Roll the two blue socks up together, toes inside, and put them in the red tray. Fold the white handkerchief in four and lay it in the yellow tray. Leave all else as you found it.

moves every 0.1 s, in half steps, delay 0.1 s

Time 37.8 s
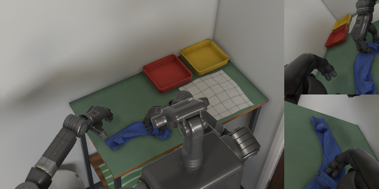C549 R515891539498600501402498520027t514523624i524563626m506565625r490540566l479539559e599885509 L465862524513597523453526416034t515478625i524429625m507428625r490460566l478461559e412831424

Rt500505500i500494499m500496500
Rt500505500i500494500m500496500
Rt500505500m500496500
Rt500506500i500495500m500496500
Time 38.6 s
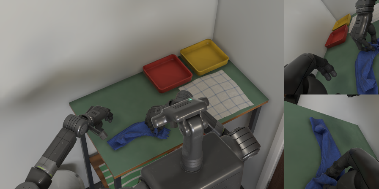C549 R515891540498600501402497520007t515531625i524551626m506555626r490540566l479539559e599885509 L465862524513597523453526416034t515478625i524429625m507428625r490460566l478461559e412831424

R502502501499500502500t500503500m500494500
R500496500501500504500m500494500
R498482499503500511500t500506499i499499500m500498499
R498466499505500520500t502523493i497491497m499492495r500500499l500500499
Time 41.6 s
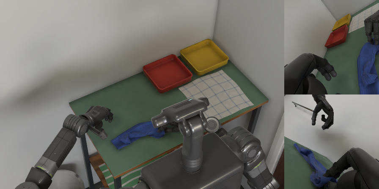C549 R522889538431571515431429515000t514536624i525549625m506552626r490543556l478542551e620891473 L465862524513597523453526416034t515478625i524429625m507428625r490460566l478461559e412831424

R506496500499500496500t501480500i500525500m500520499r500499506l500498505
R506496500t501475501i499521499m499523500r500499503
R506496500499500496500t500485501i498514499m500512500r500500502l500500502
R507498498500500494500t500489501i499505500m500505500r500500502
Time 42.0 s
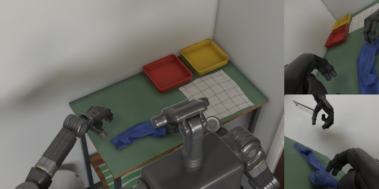C549 R523888538432572514430431515033t515525623i525572626m506573625r490541563l478539557e621890474 L465862524513597523453526416034t515478625i524429625m507428625r490460566l478461559e412831424

R509498498498500491500t500489501i500502500m500499500r500500502l501500502
R509496498497500489500t500489501m500499500
R507492498496500484500t500489501r500499501
R504488499495498480500t499490501
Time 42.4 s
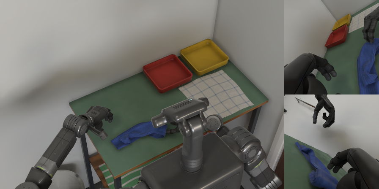C549 R524888538437576514426435516044t516519624i524577625m506578625r490541565l479539559e623889476 L465862524513597523453526416034t515478625i524429625m507428625r490460566l478461559e412831424

R500486500496496476500
R492482498497494472500t500499500
R482476497496490468500t500505500
R471472500496486462500t500506500
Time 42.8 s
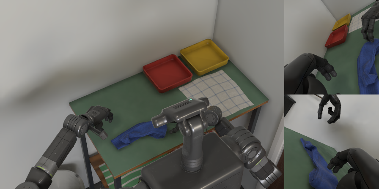C549 R525885537451586510415450515053t515510625i524577625m506578625r490540566l479539559e623887486 L465862524513597523453526416034t515478625i524429625m507428625r490460566l478461559e412831424

R463470500495482457500
R461470500495480457500e419466619
R461470500497480458500
R465474499497484464500
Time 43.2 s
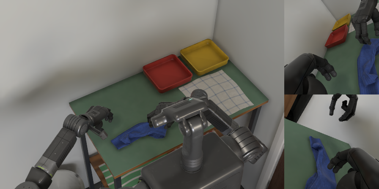C549 R519880537478598502403478505047t515515625i524578625m506578625r490540566l479539559e611881511 L465862524513597523453526416034t515478625i524429625m507428625r490460566l478461559e412831424

R478480498498488477500
R488486497499492487500 L502498499500502500500
hold
hold
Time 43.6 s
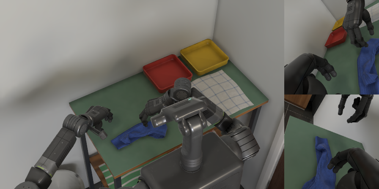C549 R514876537498600500400499496047t515515625i524578625m506578625r490540566l479539559e597875524 L465862524513597523452526416034t515478625i524429625m507428625r490460566l478461559e412831424

hold
R501510502500500500500 L501498498
R500526506501500498500
R501544511501500496500
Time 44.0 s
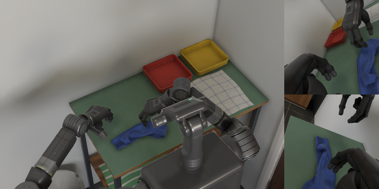C549 R514877537498600500400498496047t515515625i524578625m506578625r490540566l479539559e598875524 L465862524513597523452526416034t515478625i524429625m507428625r490460566l478461559e412831424

R501552511
R502548509501500498500
R501538504
R499526502
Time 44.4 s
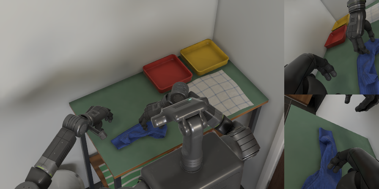C549 R514888540501600500400501496047t515515625i524578625m506578625r490540566l479539559e601878520 L465862524513597523452526416034t515478625i524429625m507428625r490460566l478461559e412831424

R500514500
R502506499
hold
Rt500506499i500498500m500498500r500500499
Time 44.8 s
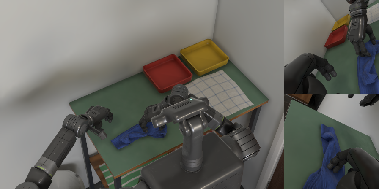C549 R514891540501600501400501496048t515515625i524577625m506577625r490540566l479539559e601878520 L465862524513597523452526416034t515478625i524429625m507428625r490460566l478461559e412831424

Rt501510499i500495500m500495499r500500497l500500497
Rt501514498i499493500m500493499l501500497
R501504498t502527494i499487498m500487497r500500497
R499502496t504539486i498480495m499481494r500500497l501501498
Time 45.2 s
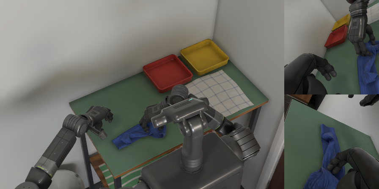C549 R514891540501600501400501496037t515521624i524573625m506573624r490540563l479539557e601878520 L465862524513597523452526416034t515478625i524429625m507428625r490460566l478461559e412831424

Rt504534485i498480494m499482493l500500498
R501500498500500500500t503525488i498483495m499485495r500500497l500500498
Rt504525487i498482494m500485495l500500498
R502498499501500498500t504527486i498481493m500485494r500501497l500501498
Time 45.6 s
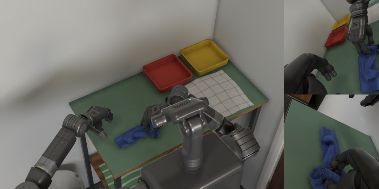C549 R514891540501600500400501496008t516540620i522564624m506562622r490540560l479540555e601878519 L465862524513597523452526416034t515478625i524429625m507428625r490460566l478461559e412831424

Rt504528485i498480493m499484493l500501498
R502500501499500498500t504529485m498483493r500501498
R502500501499500496500t504530484i498480493m499483493r500501499l500501499
Rt504531483i498479492m501483492r500501499l500501499
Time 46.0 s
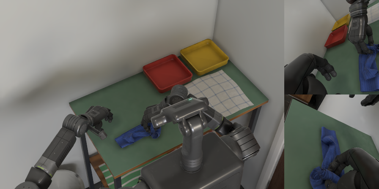C549 R514891540502600500400502496007t516539621i522562625m505560623r490541557l478541552e600878520 L465862524513597523452526416034t515478625i524429625m507428625r490460566l478461559e412831424

Rt505532483i498478492m501482492r500501499
R502500501501500498500r500501499
Rt504533482m496482491r499501499
R501502498501500498500t503535481i497478491m495481491
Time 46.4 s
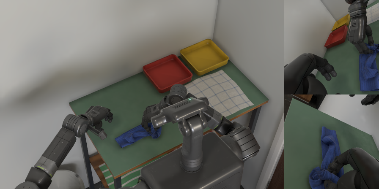C549 R514891540504600500400504496007t518538622i523560625m510559624r490542556l478542551e600877521 L465862524513597523452526416034t515478625i524429625m507428625r490460566l478461559e412831424

hold
Rm498481490
Rt504536480m504483491
R502500499
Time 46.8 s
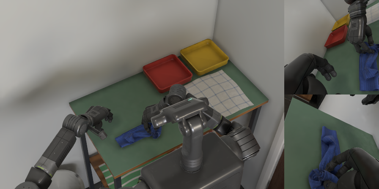C549 R513891540505600501400505496005t518538622i528559625m502556624r489543556l478542551e599877521 L465862524513597523452526416034t515478625i524429625m507428625r490460566l478461559e412831424

R502498499499500502500m501483490
R501494498498500508500t502537480i492479491m500482490
R499482498499500518500
R497470497500500531500
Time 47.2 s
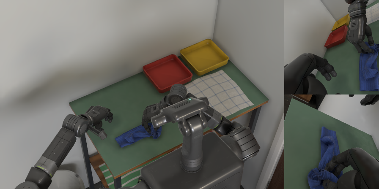C549 R513890540503600500400503496005t520538623i529559625m507556624r489543556l478542551e600878520 L465863524513597523452526416034t515478625i524429625m507428625r490460566l478461559e412831424

R495462496499500541500t501538479i490478491m497481490
R492462498498500545500m497480489e522524458
R488466499498500543500i491476490e512526456
R484474500499500541500i495474489
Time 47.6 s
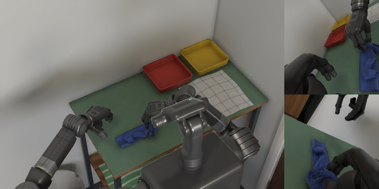C549 R511883540476597499403476496004t520539623i524561627m508556625r489543556l478542551e605881514 L465862524513597523452526416034t515478625i524429625m507428625r490460566l478461559e412831424

R482480499498500539500t501538478
R482488497498500537500m497479488
R490504497499500535500i495473488
R501520498499500535500
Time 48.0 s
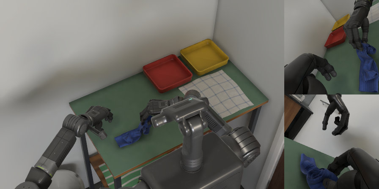C549 R505879539446584498416446496004t520540623i523561627m507556625r489543556l478542551e607888502 L465862524513597523452526416034t515478625i524429625m507428625r490460566l478461559e412831424

R515532500498500531500
R527536501500502523500
R537530500501502513500
R546522500500500506500
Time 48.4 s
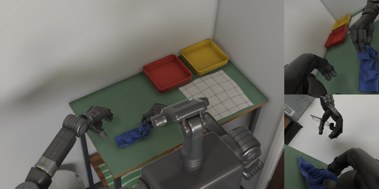C549 R508884540431573497427431497003t520540623i524561627m507556625r489543556l478542551e609891493 L465862524513597523452526416034t515478625i524429625m507428625r490460566l478461559e412831424

R549514501
R547508503
R535504501
R523502500
